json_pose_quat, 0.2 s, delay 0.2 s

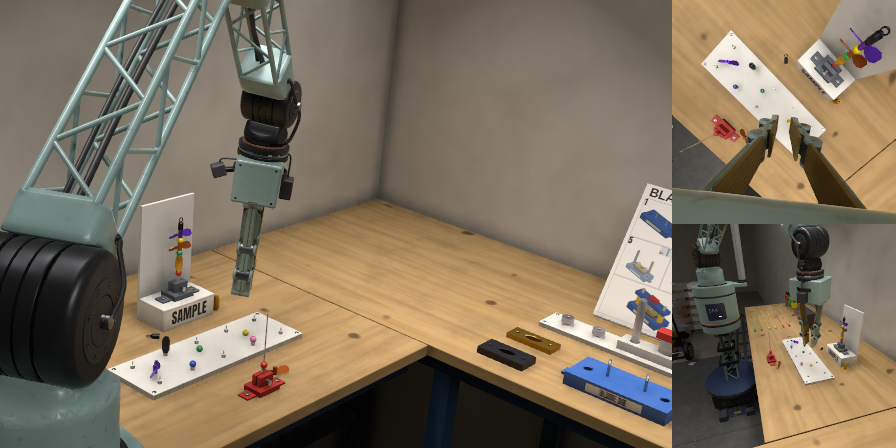R 786 432 128, -7 5 -100, 79 61 -2, 24. Base. Camera -582 -853 940, 74 58 -34, 64 -76 9
{"arm": {"position": [0.786, 0.432, 0.128], "rotation": [0.040, -0.439, -0.897, -0.007], "gripper": 0.024}, "base": [0.000, 0.000, 0.000]}

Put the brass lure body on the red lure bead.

{"arm": {"position": [0.843, 0.525, 0.101], "rotation": [0.063, -0.249, -0.966, -0.019]}}
